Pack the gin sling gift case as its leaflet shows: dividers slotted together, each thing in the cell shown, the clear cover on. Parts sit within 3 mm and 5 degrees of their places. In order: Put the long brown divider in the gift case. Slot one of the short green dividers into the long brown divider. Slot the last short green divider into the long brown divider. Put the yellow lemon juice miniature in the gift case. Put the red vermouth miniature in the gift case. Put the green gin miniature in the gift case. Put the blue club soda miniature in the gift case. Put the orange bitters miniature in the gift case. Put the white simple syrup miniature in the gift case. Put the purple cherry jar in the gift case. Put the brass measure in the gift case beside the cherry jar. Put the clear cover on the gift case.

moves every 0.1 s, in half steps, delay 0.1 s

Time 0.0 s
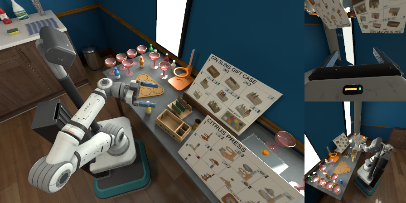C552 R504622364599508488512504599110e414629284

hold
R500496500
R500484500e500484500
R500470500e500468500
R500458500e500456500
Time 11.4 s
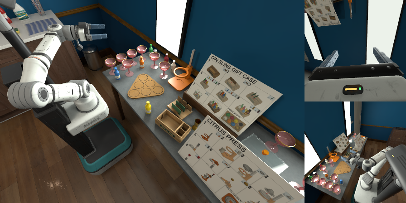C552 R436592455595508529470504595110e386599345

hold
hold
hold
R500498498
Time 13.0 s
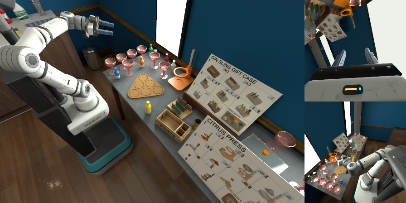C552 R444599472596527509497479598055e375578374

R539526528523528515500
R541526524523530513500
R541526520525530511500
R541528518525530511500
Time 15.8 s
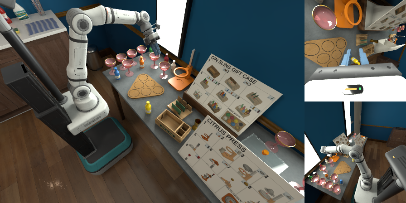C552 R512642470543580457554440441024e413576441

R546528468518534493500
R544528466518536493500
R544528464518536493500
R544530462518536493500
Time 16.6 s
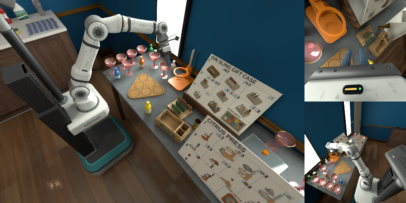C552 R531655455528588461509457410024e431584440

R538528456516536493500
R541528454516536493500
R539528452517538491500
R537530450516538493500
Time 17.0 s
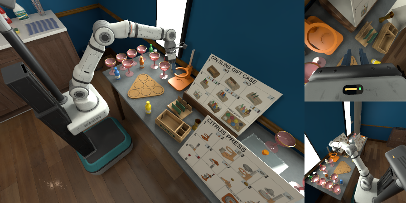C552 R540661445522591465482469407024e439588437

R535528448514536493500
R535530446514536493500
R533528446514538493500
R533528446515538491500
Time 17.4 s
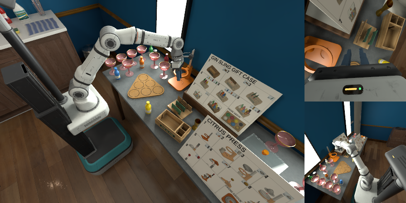C552 R547667434518594470456481412024e447593432

R533530444514538493500
R531530442514536493500
R531536444514536493500
R525556453510532493500
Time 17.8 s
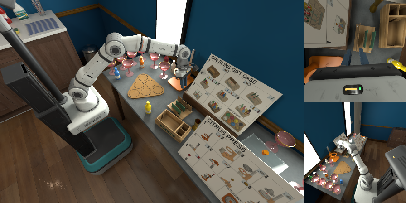C552 R554674422516596476432493427024e453599426

R520574463508524494500
R511570479504514496500
R504550492
R500524500
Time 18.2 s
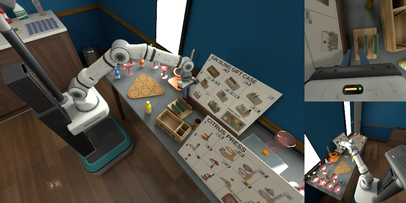C552 R558687414515597479420500440024e459605422

hold
R500500500502500500500
hold
R500500500500500500500
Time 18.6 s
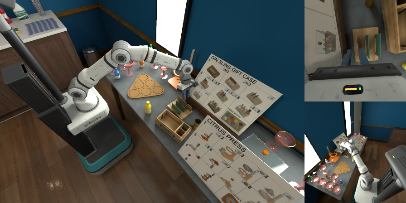C552 R558690414516597479420500440024e460606422

hold
R498500498
R497510486
R497520476
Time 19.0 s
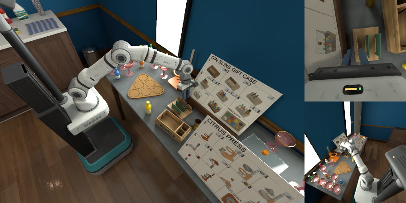C552 R558690414516597479420500440024e460606422

R497536482
R498544494
R500544500
R500536500
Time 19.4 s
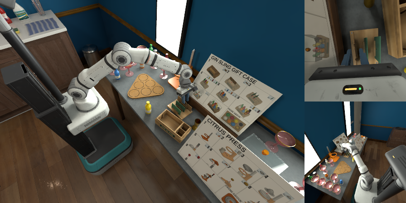C552 R558697411515597479420500440024e461607420

R500520500
hold
hold
R500500500500500500476
hold
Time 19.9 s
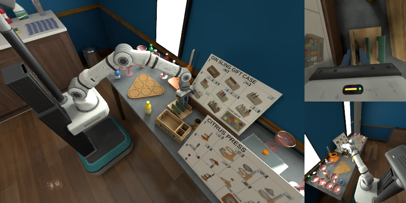C552 R558702411515597479420500441024e462609420

hold
hold
hold
hold
hold
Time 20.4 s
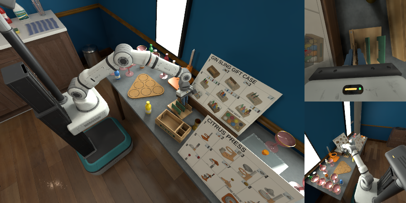C552 R558702411516597479420500441008e462609420

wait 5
R498498498
hold
hold
R498478498
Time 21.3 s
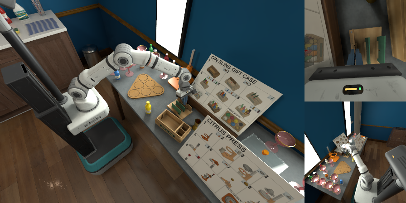C552 R558702411516597480420500440002e462609420

R496454496
R489430487498498500500
R481418479
R478412471500496500500
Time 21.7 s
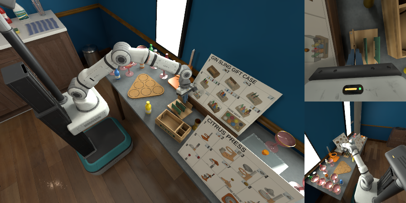C552 R557694410516596479420500440002e460606420

R468418460500494500500
R455440443498492500500
R444464433498492498500
R438484425498492498500
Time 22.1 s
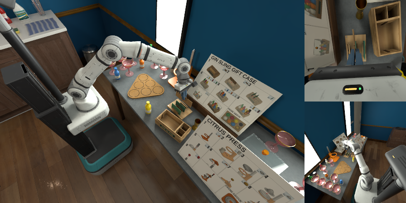C552 R550678402517596479423500437002e450595416

R436494422498490500500
R436502422498490500500
R438506423498492500500
R446522433498492500500
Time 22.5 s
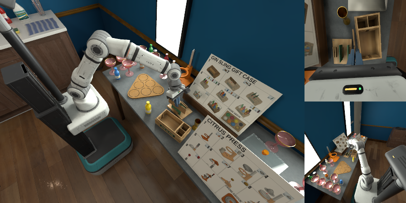C552 R537676385520596479427500431002e439586410

R457538448498494500500
R476542469
R491534487
R498520498
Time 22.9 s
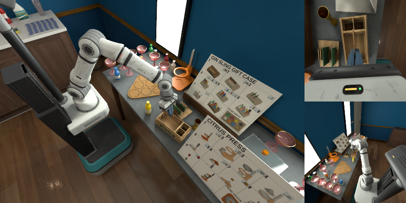C552 R528682374521596479430500428002e434584405

R500508500500498500500
hold
hold
R500500500
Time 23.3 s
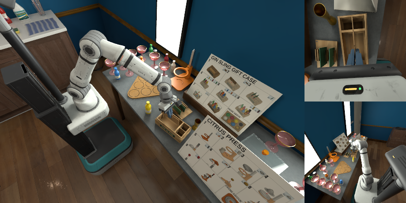C552 R528685374521595479431500428002e435585405

R502504498
R506506496500500498500
R508508496
R504508498
R500510500
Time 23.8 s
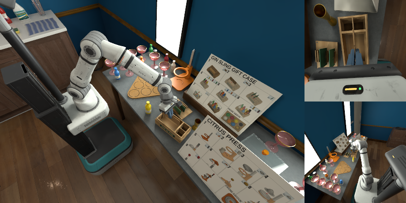C552 R529686373522595479431500428002e436585405

R500512500
R500512500
R500510500
R498506502
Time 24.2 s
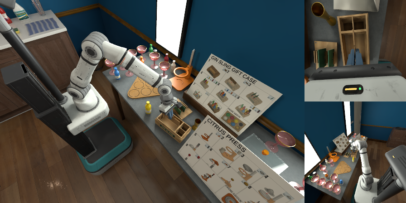C552 R529688373522595479431500428002e437586404

R498504502502500502500
R498506500506500506500
R500510500
R500512500
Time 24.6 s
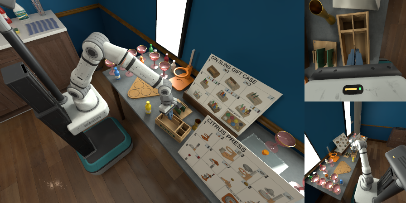C552 R529690373520596481431500428002e438587404

R500510502
R500510500
R500510500
R498512500
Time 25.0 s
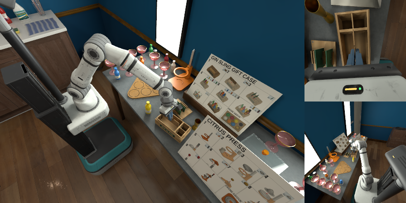C552 R529692373520596482431500428002e439588403

R498512500
R498512500
R500512500
R500510500
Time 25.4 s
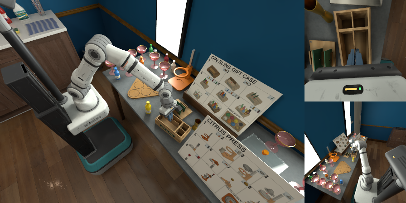C552 R529695373520596482431500428002e440588403

R500510500
R500510500
R500510500
R500510500
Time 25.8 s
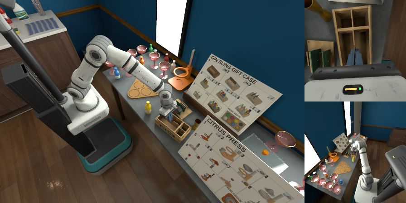C552 R529697373519596482431500428002e441589403

R500510500
R500510500
R500510500
R500512500
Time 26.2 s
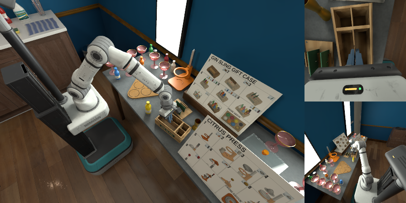C552 R529699373519596482431500428002e442590403

R500512500
R500510500
R500508500
R500506500
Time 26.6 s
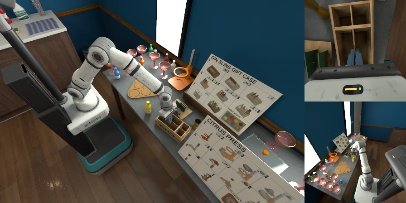C552 R529702373519596482431500428002e443591402

hold
hold
R500500498500500500515
R500500498500500500512
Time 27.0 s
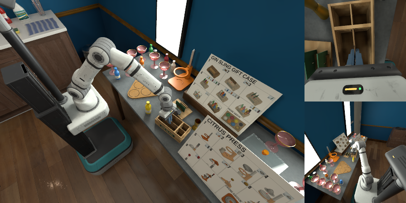C552 R529702373519596482431500428002e443591402

hold
hold
R500494502
R498474502
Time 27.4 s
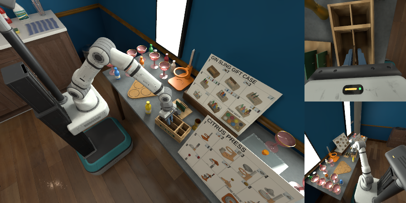C552 R529702373519596482431500428014e444591402

R500448502
R504420502
R513412513498504498500
R538438542494510496500
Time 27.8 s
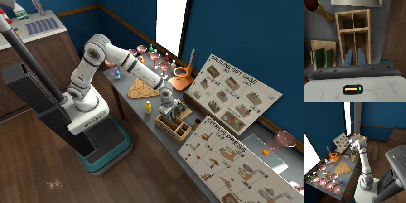C552 R529690374520596482431500428014e439588403

R560474567490512493510
R574498582490514493500
R574500582490514491500
R570502578490512491500
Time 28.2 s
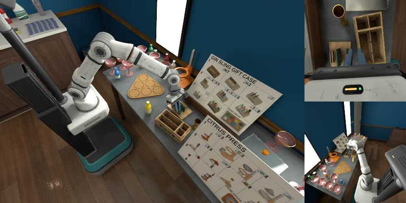C552 R542684388522594474424499435019e443589410

R562510569492510492500
R540522544494508494500
R519528521
R506520506
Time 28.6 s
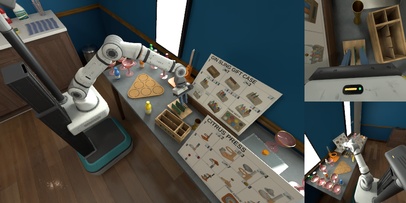C552 R553687400524591467420500440024e452597418

hold
hold
hold
R500516498
R500532500
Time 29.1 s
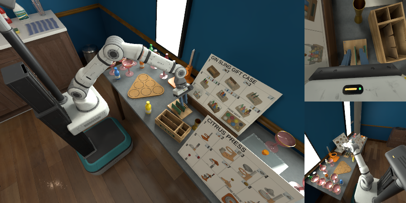C552 R553689400525591467420500440024e453598418

R500542500
R500540500
R500534500
R500526500
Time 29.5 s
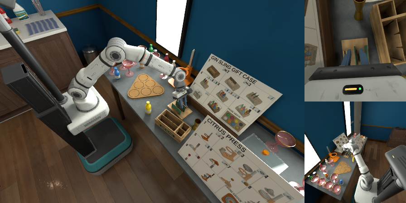C552 R553697400524591467420500440024e455601418

R500514500
hold
hold
R500500500500500500476
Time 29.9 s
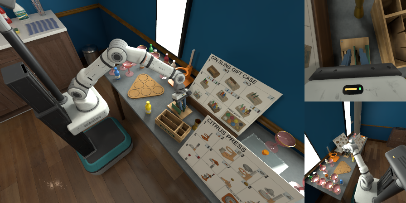C552 R553700400525591467420500440024e457602418

hold
hold
hold
hold
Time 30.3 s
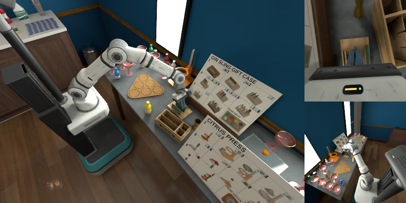C552 R553700401525591467420500440003e457602418

hold
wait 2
R500474500500498500500
R500448500500494500500
R500420500500484500500
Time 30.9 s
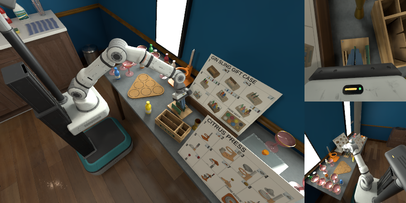C552 R553697401525591468421500439002e456601418

R500414500500472500500
R496426498500464498500
R490448493500462498500
R487474487500462498500
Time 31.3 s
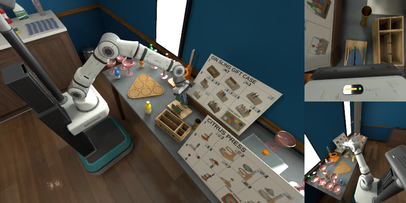C552 R553681400532591474435501424002e448594417

R483490483500460498500
R481498483500460498500
R479500483500462500500
R479500483500462500500
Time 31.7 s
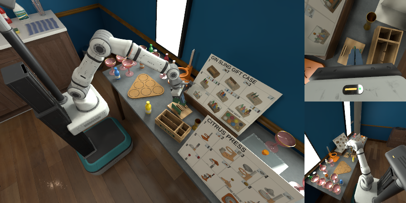C552 R549679397539590484459501409002e442588414

R479500483500460498500
R479498485500460498500
R479500485500460498500
R479500483500460498500
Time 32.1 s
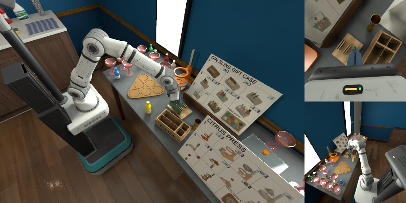C552 R545679394543590495487501401002e437585410

R477500483500460500500
R477500485498460500500
R479500485498462498500
R477498485500462498500
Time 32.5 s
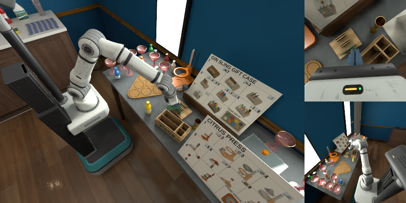C552 R540679390543590507515501401002e434584406

R477498483500460498500
R477500483500460498500
R477500485500460500500
R475500483500460500500
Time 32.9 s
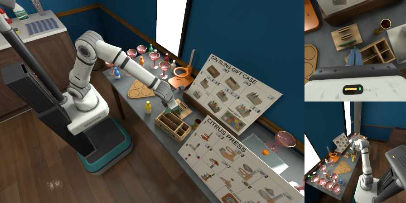C552 R535679386541589519542500409002e432583402

R475500483500460498500
R477504485500462498500
R479508487500466498500
R486522491500478500500
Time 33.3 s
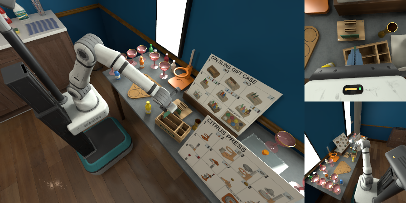C552 R530680383535589530566500425002e432584397

R492532494500490500500
R498526498498496500500
hold
hold
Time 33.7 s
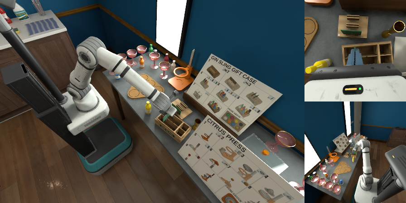C552 R529685382532589532572499431002e434586395

hold
hold
R498504500
R498508502502500502500
R498512502
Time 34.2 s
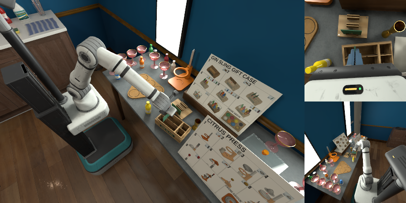C552 R528685382532589532572499430002e434586395

R500512500
R498508498
R498504498498500500500
R498506500494500504500
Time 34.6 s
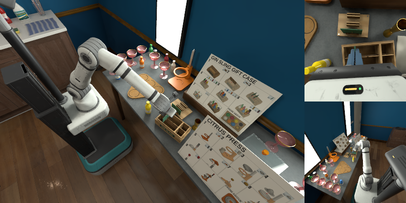C552 R528687382532589533572500430002e435587394

R500508500492500508500
R502510502
R502510500
R500512500
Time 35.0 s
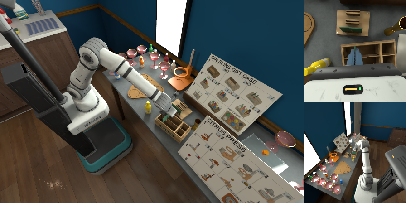C552 R528689382529591529572500430002e436588395

R500512500
R500512502
R500510500
R500510500
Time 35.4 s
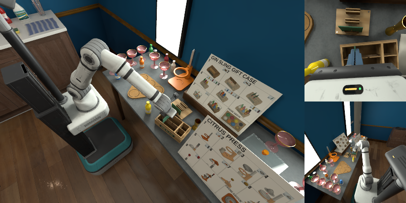C552 R528692382529591529572500430002e437589395

R500510500
R500512500
R500512500
R500512500
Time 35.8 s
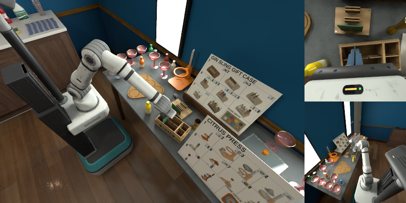C552 R528694382529591529572500430002e438589395

R500510500
R500510500
R500512500
R500512500
